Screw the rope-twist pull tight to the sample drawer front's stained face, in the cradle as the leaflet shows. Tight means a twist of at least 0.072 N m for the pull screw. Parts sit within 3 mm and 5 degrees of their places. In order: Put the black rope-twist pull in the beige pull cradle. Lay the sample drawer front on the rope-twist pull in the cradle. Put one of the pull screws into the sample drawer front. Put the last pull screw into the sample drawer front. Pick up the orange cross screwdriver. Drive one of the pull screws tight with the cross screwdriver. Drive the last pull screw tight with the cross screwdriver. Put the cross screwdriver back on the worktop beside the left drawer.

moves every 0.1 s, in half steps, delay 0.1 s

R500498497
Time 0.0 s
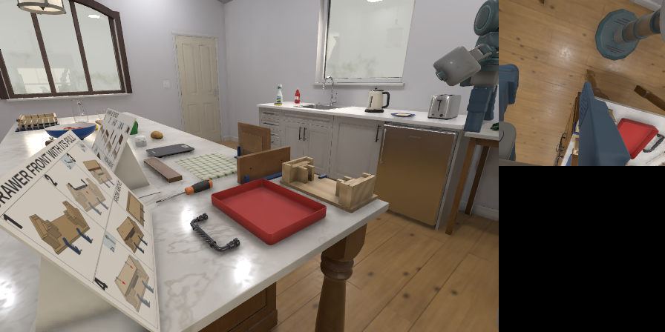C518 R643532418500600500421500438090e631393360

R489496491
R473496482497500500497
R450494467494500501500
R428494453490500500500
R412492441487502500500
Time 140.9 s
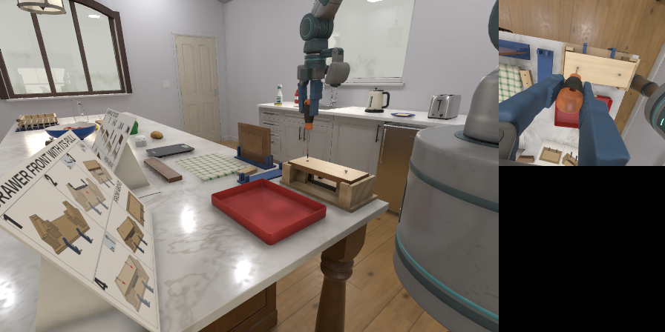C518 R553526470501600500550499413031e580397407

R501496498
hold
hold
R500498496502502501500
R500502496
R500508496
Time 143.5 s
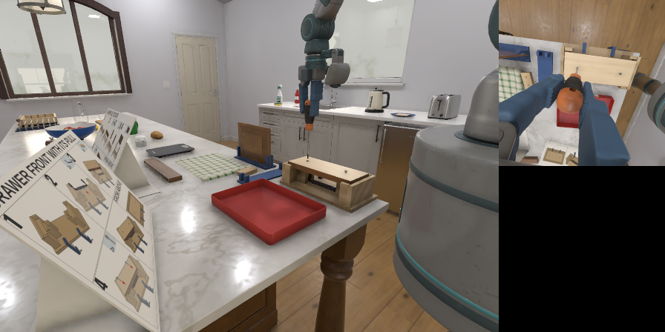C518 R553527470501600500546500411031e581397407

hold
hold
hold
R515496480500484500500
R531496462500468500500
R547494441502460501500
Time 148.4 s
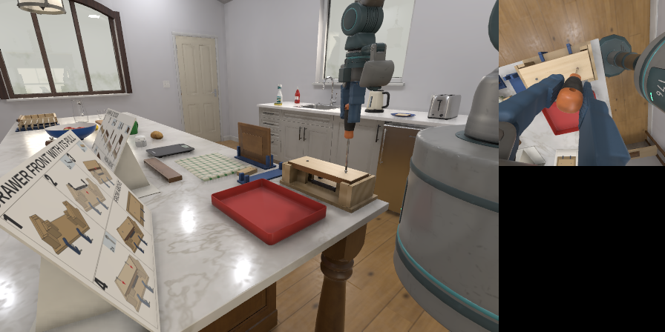C518 R574528440502600499503499400031e591385390

R490498503502584502500
R487498505502584500500
R489498506503596501500
R490498510503610501500
R495498512504620502500
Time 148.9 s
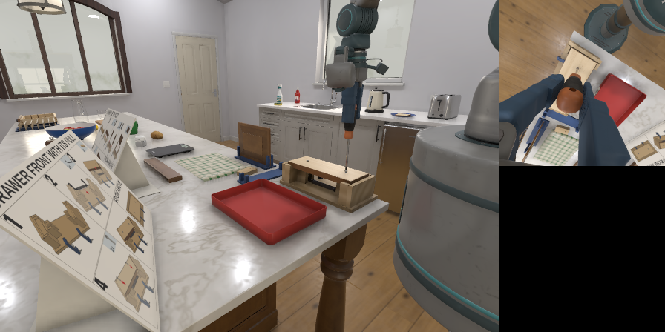C518 R571528441501600499429500430031e590386391

R495498516503622500500
R500498513504622500500
R507498516504620501500
R508498512506620500500
R511498512504620499500
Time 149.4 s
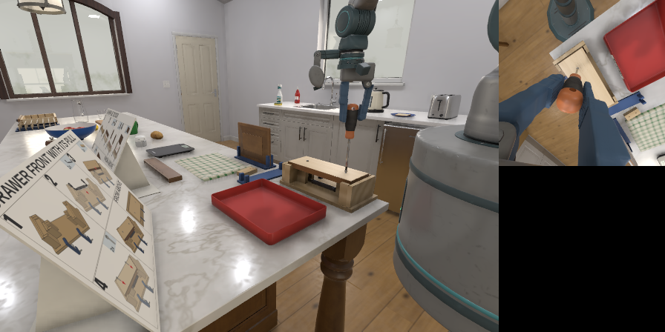C518 R571528445499600499405500531031e590387393

R513498509504620498500
R517498510502620499500
R516498503503620497500
R517498498504620497500
R516498494503620497500
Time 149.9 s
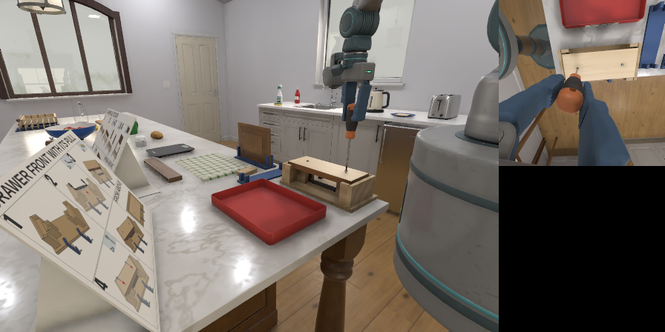C518 R574528447499600499483501599031e591387394

R515498491502612498500
R509498494500572498500
R504498499499528498500
hold
R503498496502500499500
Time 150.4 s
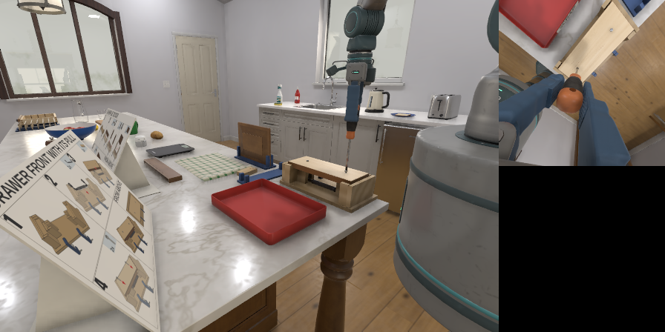C518 R577528447499600500546501589031e593387393

hold
hold
R499490498501490497500
R496484500501474497500
R493486499502438499500
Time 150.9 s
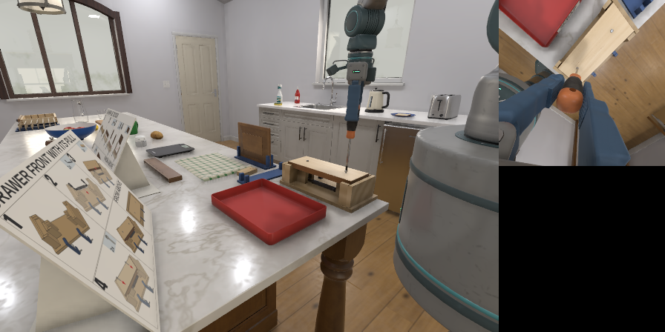C518 R577527447500600501542500591031e593386393

R488492498500406500500
R485496500498388501500
R482498497498384500500
R485498490500384502500
R486498486499384502500
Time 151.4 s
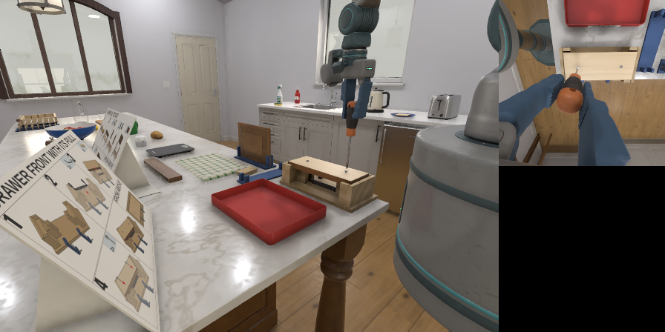C518 R573526447500600500456500590031e591386392

R488496485499384502500
R490496485499382501500
R491498480500382500500
R494498479500382500500
R499496480500382500500
